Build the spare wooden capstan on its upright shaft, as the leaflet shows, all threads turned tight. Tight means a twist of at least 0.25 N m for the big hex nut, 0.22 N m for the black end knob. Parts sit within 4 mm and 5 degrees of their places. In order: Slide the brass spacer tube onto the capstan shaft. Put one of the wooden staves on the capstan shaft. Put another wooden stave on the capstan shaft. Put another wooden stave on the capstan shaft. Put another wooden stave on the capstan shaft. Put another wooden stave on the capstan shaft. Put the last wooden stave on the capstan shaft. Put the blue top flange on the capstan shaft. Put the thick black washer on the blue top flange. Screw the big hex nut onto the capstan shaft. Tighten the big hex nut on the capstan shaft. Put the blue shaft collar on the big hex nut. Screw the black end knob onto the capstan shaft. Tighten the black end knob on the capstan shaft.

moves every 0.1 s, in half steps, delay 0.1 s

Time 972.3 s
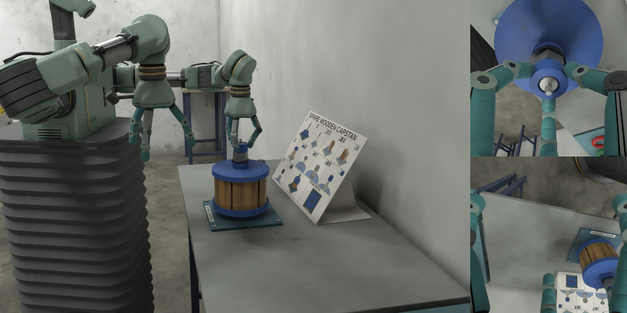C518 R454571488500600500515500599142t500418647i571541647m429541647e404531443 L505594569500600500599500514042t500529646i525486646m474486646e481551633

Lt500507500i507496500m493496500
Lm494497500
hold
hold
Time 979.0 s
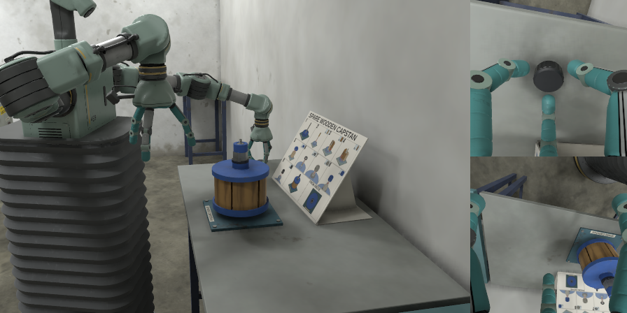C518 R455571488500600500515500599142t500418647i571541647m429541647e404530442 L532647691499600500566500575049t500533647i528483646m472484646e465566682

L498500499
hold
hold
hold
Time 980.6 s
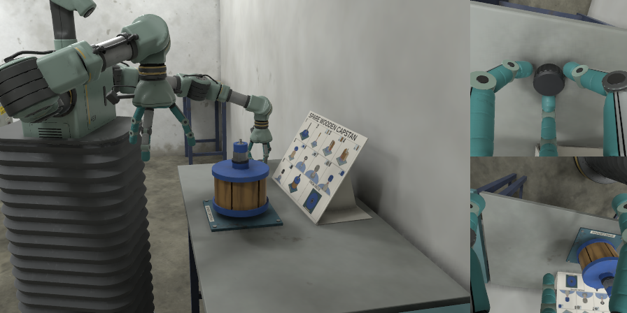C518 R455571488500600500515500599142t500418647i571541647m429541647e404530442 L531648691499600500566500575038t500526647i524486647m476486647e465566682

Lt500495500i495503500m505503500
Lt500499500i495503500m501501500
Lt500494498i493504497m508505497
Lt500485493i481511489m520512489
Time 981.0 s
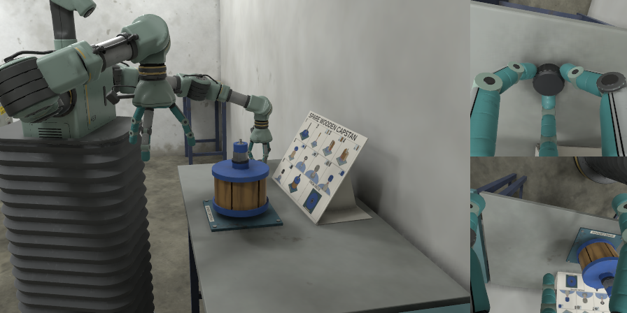C518 R455571488500600500515500599142t500418647i571541647m429541647e404530442 L531648691499600500567500575031t500523647i520488648m479488648e465566682

Lt500477488i473516482m529516482
hold
hold
Lt500478489i474516483m527517482
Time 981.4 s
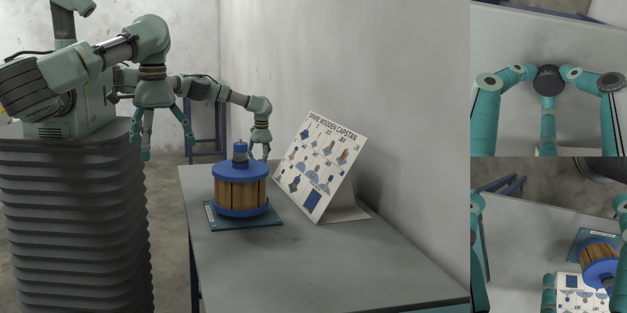C518 R455571488500600500515500599142t500418647i571541647m429541647e404530442 L531648691499600500567500575028t500521646i519489646m481488646e465566682

Li473516482
Lt500477488m528518481
Li472517481
Lm529518480
L496492499t500476487i471518480m530519479
L494474495500496500500
L490452488500490500500
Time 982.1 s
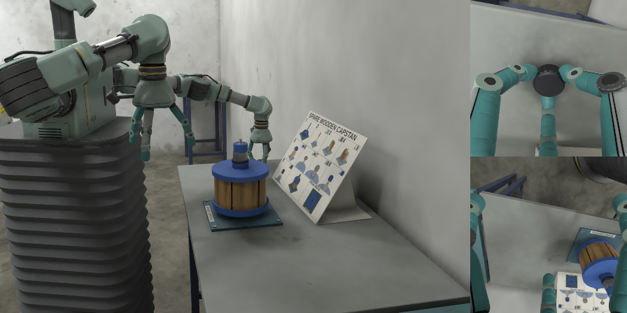C518 R455571488500600500515500599142t500418647i571541647m429541647e404530442 L531648691499600500566500575027t500521646i518489646m481488646e465565683

L479438464499476498500
L465432437500460500500e474436545
L452432408500446500500e476428540
L443432389500438500500e483430526
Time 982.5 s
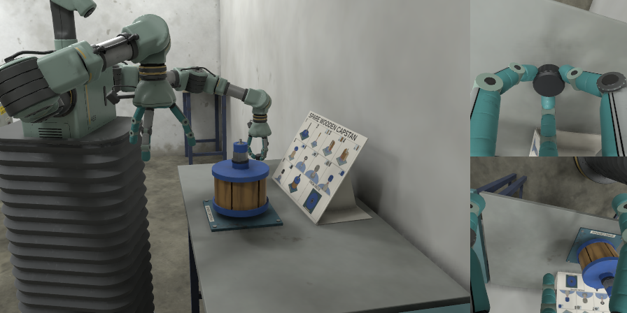C518 R455570488500600500515500599142t500418647i571541647m429541647e404531442 L528638684500600500553500585027t500521646i518489646m481488646e460555691

L438432380498432501500e487430514
L439430376498430501500e499434498
L444432377499428502500
L445432376501428502500
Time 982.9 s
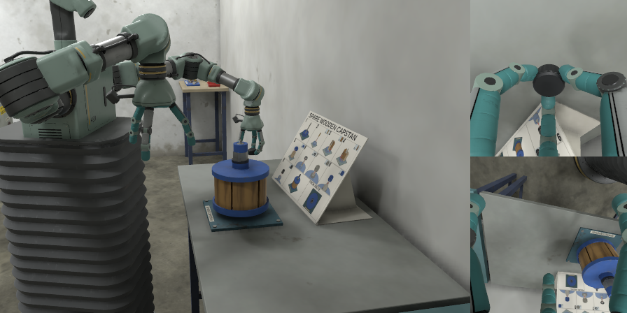C518 R455570488500600500515500599142t500418647i571541647m429541647e404531443 L518626663501600500515500599027t500521646i518489646m481488646e458542693

L451432373501428502500
L455432372501428502500e527444450
L460432370498428501500e531446441
L465430371498428501500
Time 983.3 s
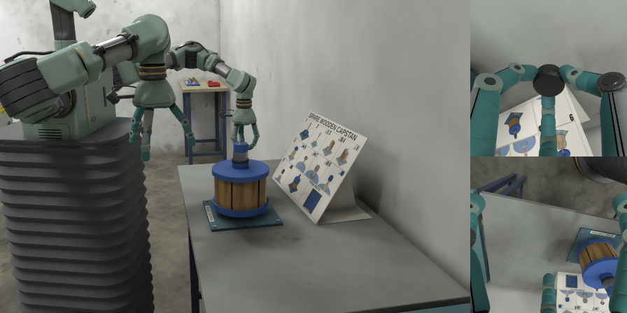C518 R455570488500600500515500599142t500418647i571541647m429541647e405530443 L510615641500600500472500596027t500521646i518489646m481488646e462532686

L471430371498428501500
L475430370500428500500
L481432368500428500500e531444397
L488432366500428500500
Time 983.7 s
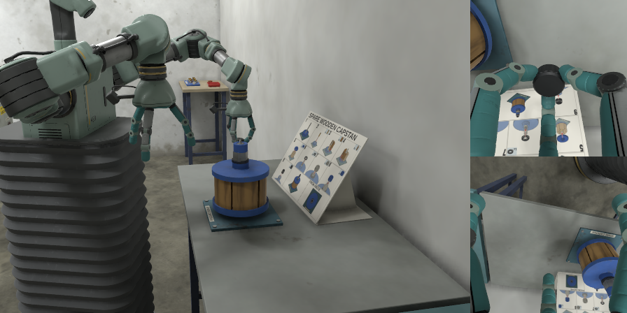C518 R455571488500600500515500599142t500418647i571541647m429541647e404531443 L505603618500600500434500575027t500521646i518489646m481488646e467519670

L495432368498428501500e524460389
L498432370498430501500e518460382
L500432369498430501500i472519480m529520479e514470382
L500434369498432501500e511480380
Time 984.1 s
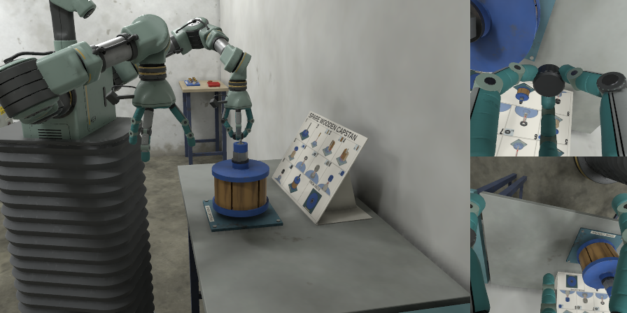C518 R455571488500600500515500599142t500418647i571541647m429541647e404531443 L504591594500600500408500540027t500521646i518489646m481488646e470511650

L500440379500436500500e510492389
L499452394499444498500e507500402
L499478425499460498500e509514431
L498504457498474499500e511522457
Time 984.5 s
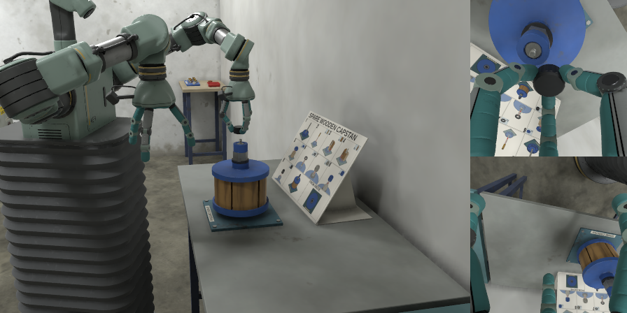C518 R454571488500600500515500599142t500418647i571541647m429541647e405530443 L505582572500600500400500504027t500521646i519489646m481489646e471510632

L499514484
hold
hold
hold
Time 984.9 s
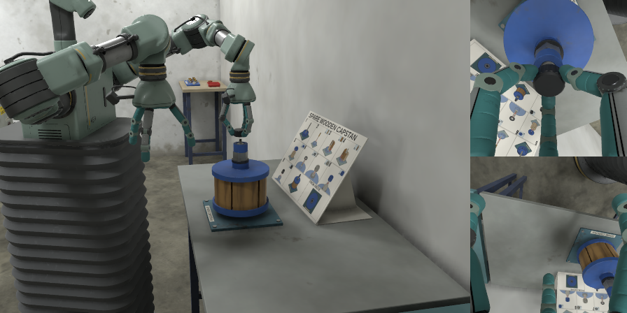C518 R455571488500600500515500599142t500418647i571541647m429541647e405531443 L505583568500600500400500496027t500521646i519489646m481489646e472512630

hold
hold
hold
L500498506
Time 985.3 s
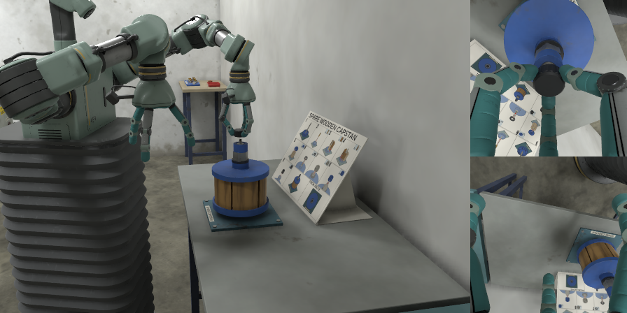C518 R454571488500600500515500599142t500418647i571541647m429541647e404531443 L505583568500600499400500496027t500521646i519489646m481489646e472512630

hold
L500498506
hold
hold
L497498503
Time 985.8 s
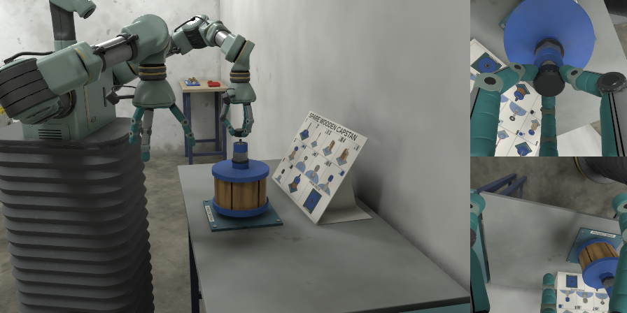C518 R454571488500600500515500599142t500418647i571541647m429541647e405531443 L505584569500600499400500496027t500521646i519489646m481489646e472512631

hold
L496500501502500501500
L498502501
L498506501
L499508502m528521480
L497508503
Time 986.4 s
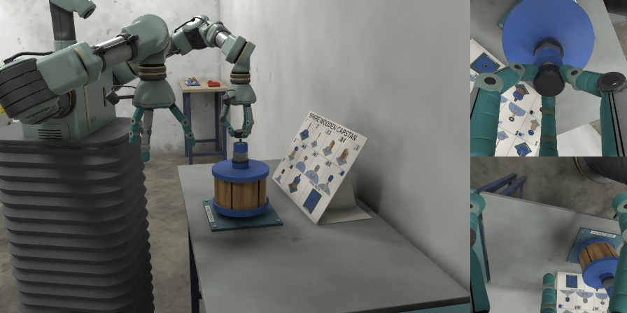C518 R454571488500600500515500599142t500418647i571541647m429541647e405531443 L505585568500600501400500496027t500521646i519489646m481489646e472513630

L497508503
L497508503
L497508503
L497510503
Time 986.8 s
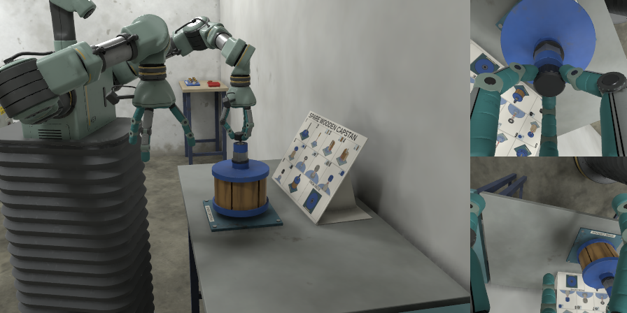C518 R454571488500600500515500599142t500418647i571541647m429541647e405531443 L505586569500600501400500496027t500522646i518489646m480489646e473513630

L497512503
L497496503
hold
hold
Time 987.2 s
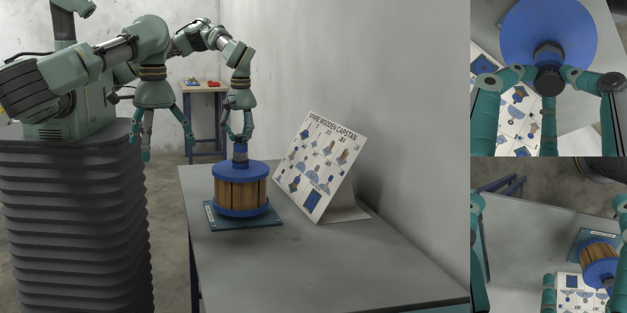C518 R455571488500600500515500599142t500418647i571541647m429541647e405531443 L505587569500600501400500496027t500522646i518489646m480489646e473514630

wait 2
Li473520481
hold
L494490502498500501500
L494484502498500499500
L494480502
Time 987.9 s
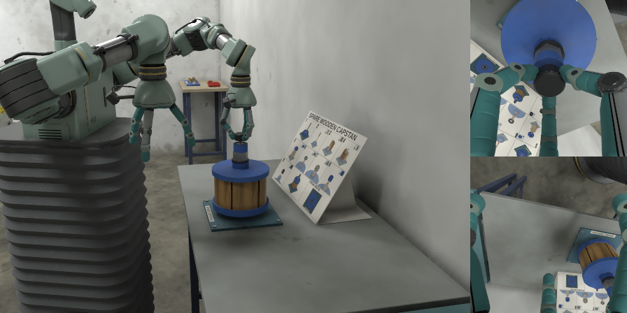C518 R455571488500600500515500599142t500418647i571541647m429541647e404531443 L505586568500600500400500496027t500522646i518489646m480489646e472513630

L497482503498500499500
L499488504
hold
hold
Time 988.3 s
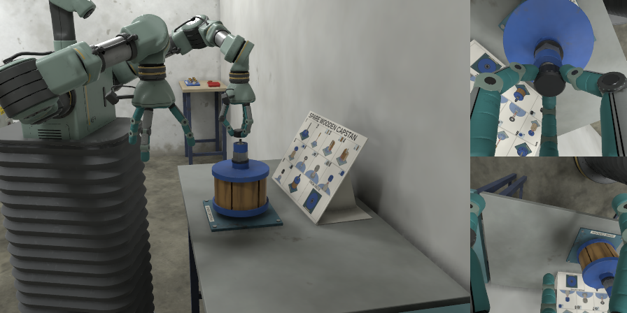C518 R454571488500600500515500599142t500418647i571541647m429541647e405531443 L505584568500600499400500496027t500522646i518490646m480490646e472512631

hold
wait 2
L498498501502500499500
L500500500
L500502500
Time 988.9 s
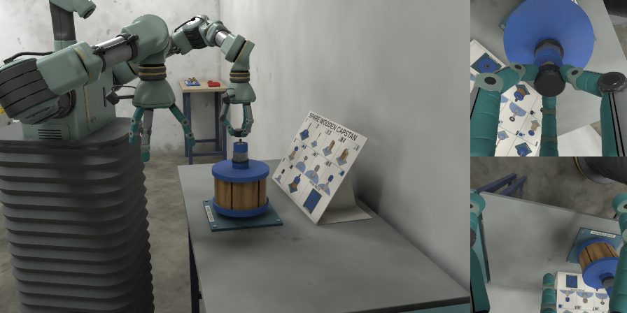C518 R454571488500600500515500599142t500418647i571541647m429541647e405531443 L505584568500600500400500496027t500522646i518490646m480490646e472512630

L499506502
L499508502
L497510503
L497508503
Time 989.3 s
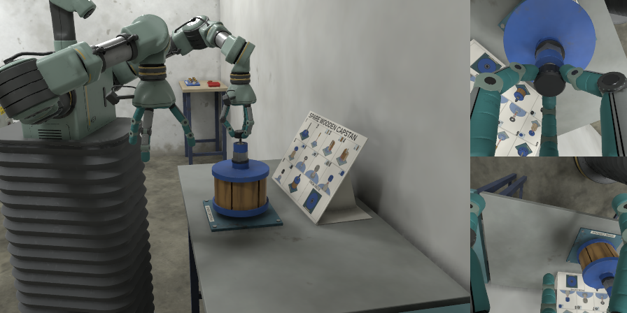C518 R454571488500600500515500599142t500418647i571541647m429541647e405531443 L505585568500600500400500496027t500522646i518490646m480490646e472513630

L497508503
L499508502
L499510502
L499498502
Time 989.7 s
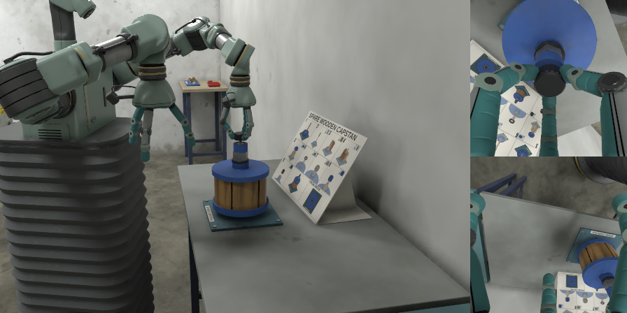C518 R454571488500600500515500599142t500418647i571541647m429541647e405531443 L505586568501600500400501496027t500522646i518490646m480490646e473514630

hold
hold
hold
hold
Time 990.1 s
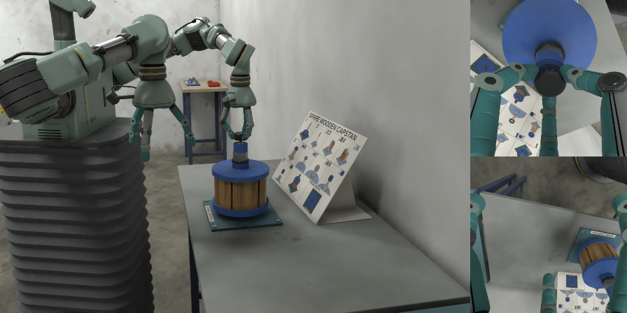C518 R455571488500600500515500599142t500418647i571541647m429541647e405531443 L505586568500600500400500496027t500522646i518490646m481490646e473513630

hold
L497492505
L497488505
L497482505498500501500
L497482505
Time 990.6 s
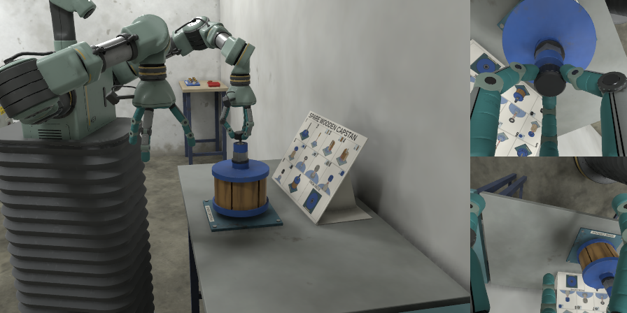C518 R455571488500600500515500599142t500418647i571541647m429541647e405531443 L505585568500600500400500496027t500522646i518490646m481490646e472513631

Lt499474486i474519481m528519480
hold
L497496503
hold
hold
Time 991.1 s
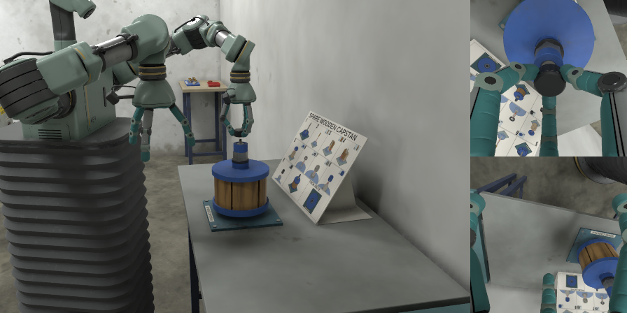C518 R455571488500600500515500599142t500418647i571541647m429541647e405531443 L505584569500600499400500496027t500522646i519490646m481490646e472512631

L496498501
L498500501
L498502501
L500504500
L499506502
L499508502
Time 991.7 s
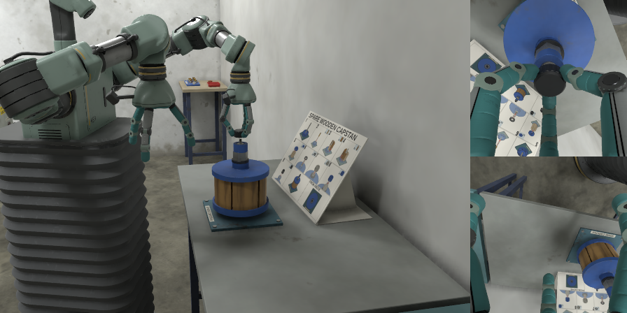C518 R454571488500600500515500599142t500418647i571541647m429541647e405531443 L505584568500600499400500496027t500522646i519490646m481490646e472513631

L497510503
L497508503
L497508503
L499508502
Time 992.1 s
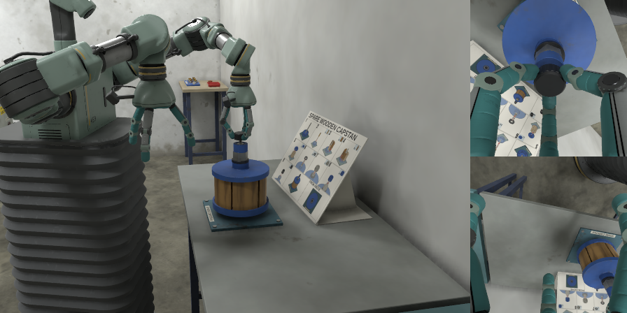C518 R454571488500600500515500599142t500418647i571541647m429541647e405531443 L505586568500600499400500496027t500522646i519490646m481490646e473514631

L499512502
L499498502
hold
Lt499474486i474518482m527519482
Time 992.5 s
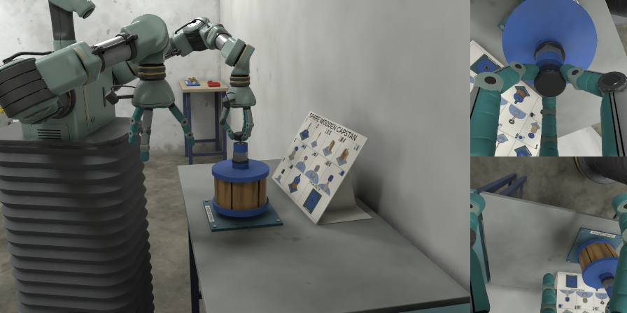C518 R454571488500600500515500599142t500418647i571541647m429541647e405531443 L505586568500600499400500496027t500523646i519490646m481490645e473514631

hold
hold
hold
L497492503
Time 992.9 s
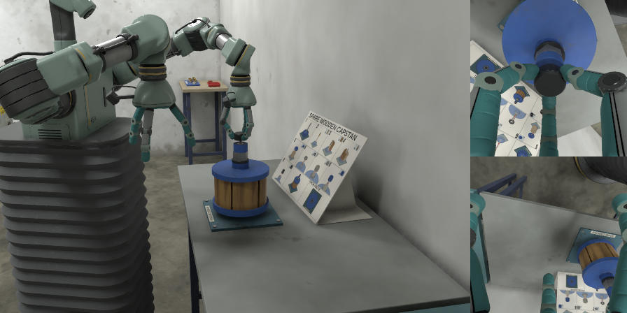C518 R454571488500600500515500599142t500418647i571541647m429541647e405531443 L505586568500600499400500496027t500523646i519490646m481490646e473514631

L497488505
L497484505
L497482505
hold
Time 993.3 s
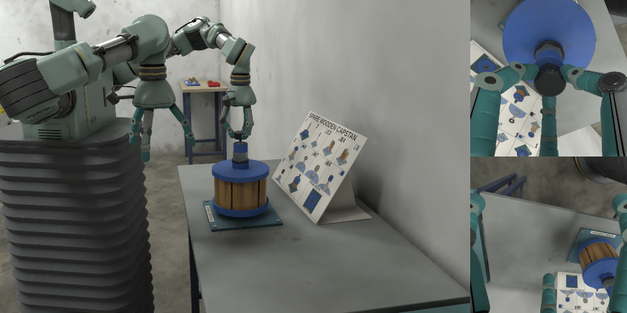C518 R455571488500600500515500599142t500418647i571541647m429541647e405531443 L505585569500600499400500496027t500523646i519490646m481490646e472513631

hold
hold
hold
L499498502502500499500
L501498504
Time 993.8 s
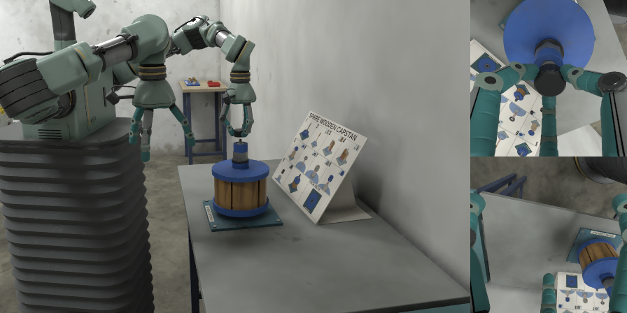C518 R455571488500600500515500599142t500418647i571541647m429541647e405531443 L505584569500600500400500496027t500523646i519490646m481490646e472512631

L501500504
L501504504
L499508502
L499510502t499473485i474517482m526520481
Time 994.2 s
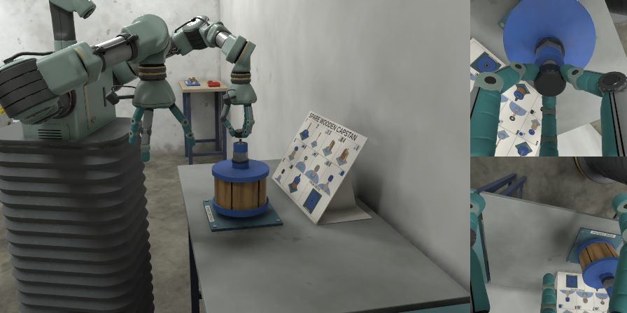C518 R454571488500600500515500599142t500418647i571541647m429541647e405531443 L506585569500600500400500496027t500523646i519490646m481490646e472513630

L497510503
L497510503
L497510503
L497510503
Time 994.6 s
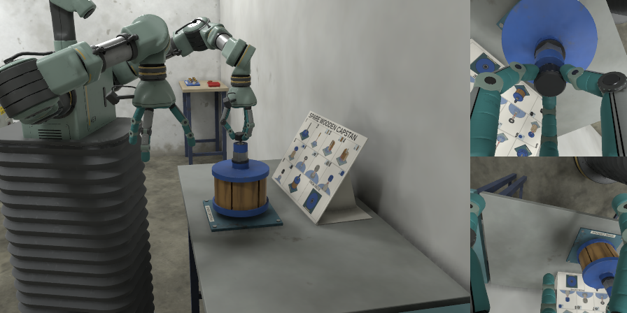C518 R454571488500600500515500599142t500418647i571541647m429541647e405531443 L505587569500600500400500496027t500522646i519490646m481490646e473514631

L499508502
L499508502
L499506502
hold
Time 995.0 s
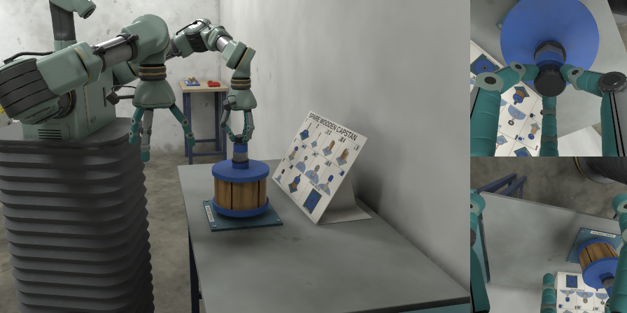C518 R454571488500600500515500599142t500418647i571541647m429541647e405531443 L505588569500600500400500496027t500522646i519490646m481490646e473515631

hold
hold
L497504503500544500500
L497504503502590499500
L499504502502624499500
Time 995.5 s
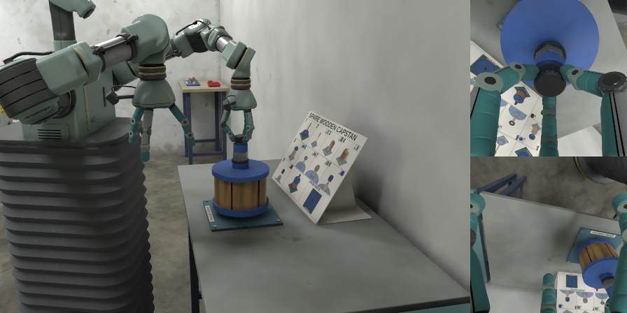C518 R454571488500600500515500599142t500418647i571541647m429541647e405531443 L505588569500600500400500509027t500522646i518490646m480490646e474517632

L499504504502632499500
L499504504501634502500i475518483
L499504504501634502500
L499504504500634500500
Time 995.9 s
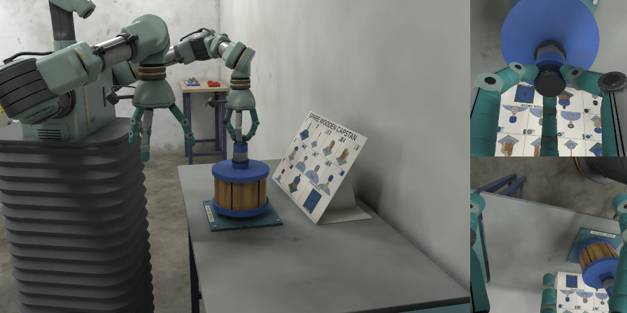C518 R454571488500600500515500599142t500418647i571541647m429541647e405531443 L505588569500600500436500577027t500522646i518490645m480490646e477526633

L499504504500634500500
L499504504500636500500
L501504504500636500500
L501504504500634500500
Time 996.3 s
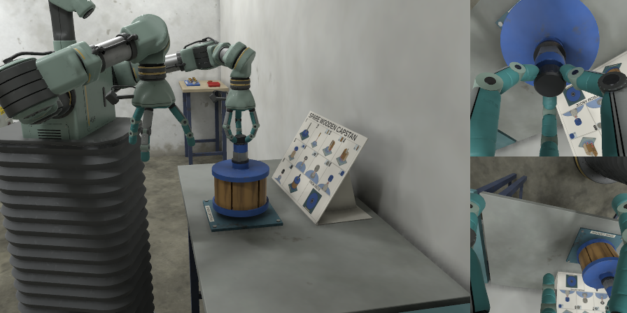C518 R454571488500600500515500599142t500418647i571541647m429541647e405531443 L505588569500600500512500599027t500522646i518490645m480490646e479534634

L501504504500634500500
L501504504500634500500
L501504502499634498500
L501504502499634498500
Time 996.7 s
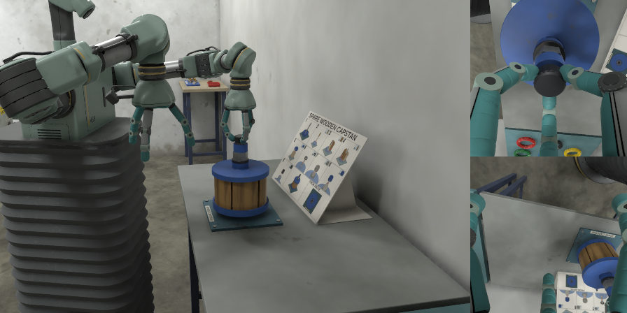C518 R454571488500600500515500599142t500418647i571541647m429541647e405531443 L505589569499600500580500560027t500522646i519490646m481490646e480542634

L501504502500636500500e503560482
L501504502500636500500
L501504502500634500500t499474485i476519483m527519482e502538487
L501504502500634500500e502518491
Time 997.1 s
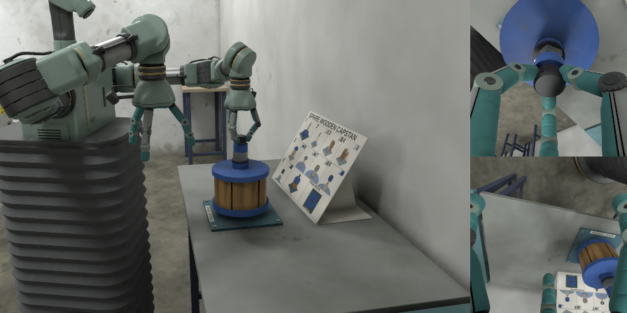C518 R454571488500600500515500599142t500418647i571541647m429541647e405531443 L505589569500600500598500482027t500522646i519489646m481490646e481550632

L500504500500634500500e500510494
L500504500500636500500e500510494
L498504501500628500500e501506496
L498504501500590500500
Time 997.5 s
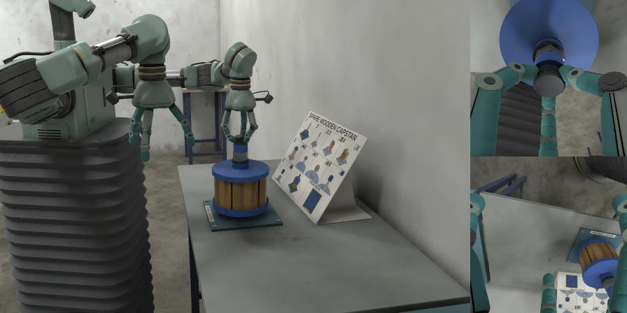C518 R454571488500600500515500599142t500418647i571541647m429541647e405531443 L505589569500600500555500417027t500522645i519489646m481489646e481550632

L498504501500546500500
hold
hold
hold
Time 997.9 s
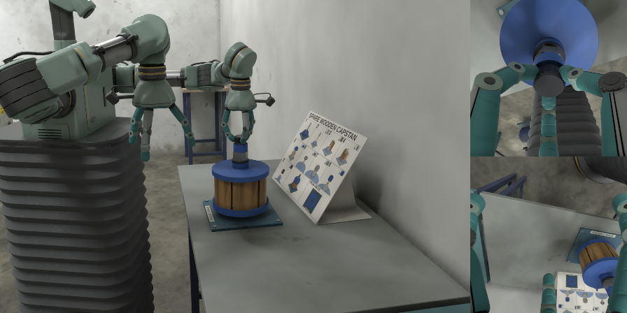C518 R454571488500600500515500599142t500418647i571541647m429541647e405531443 L505589569500600501529501404027t500522645i519490646m481489646e481550631

L499498502
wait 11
L499500502t499479489i480515488m523516486
L498504501500498500500t500492497i492506497m509507496
L498504501500490500500t500501500i501500500m499500500
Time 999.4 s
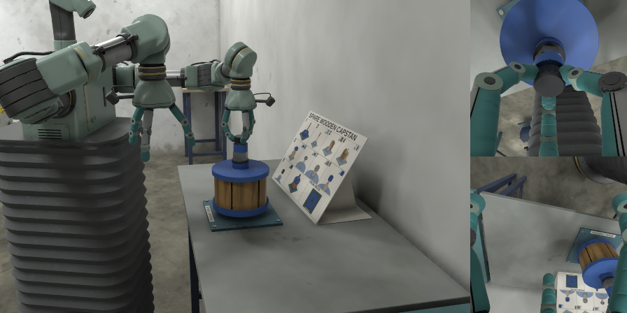C518 R454571488500600500515500599142t500418647i571541647m429541647e405531443 L505589569500600501529501404028t500522645i519489646m480489646e481550632

L498504501500476500500t500502500i502499500m498499500
L498504501498442499500t500503500i502499500m497499500
L499502502498406499500t500504500i503498500m497499500
L499498502499382498500t500506500i506497500m495498500
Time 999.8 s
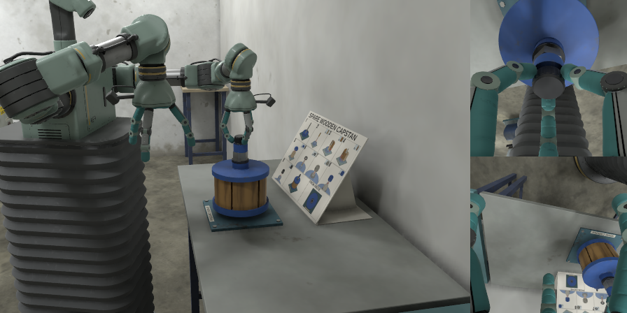C518 R455571488500600500515500599142t500418647i571541647m429541647e405531443 L505590569500600500556500417035t500525646i522488646m477487646e481548633

L497496503500372500500i505497500m495497500
L496494501500372500500t500503500m497498500
L499496502499372498500t500502501
L499496502499372498500t500501501
